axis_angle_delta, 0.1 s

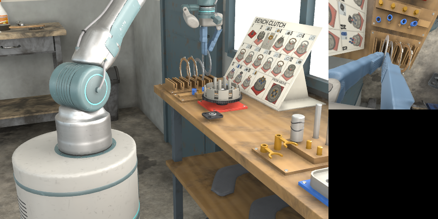R 646 286 137, 0 2 -100, -96 27 0, 0. Base. Camera -291 -1059 437, 46 83 -31, 87 -49 -3

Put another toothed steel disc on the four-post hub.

position: -1.9 -4.7 1.0; rotation: 0.10 0.27 -0.96 12.5; gripper: 0.0
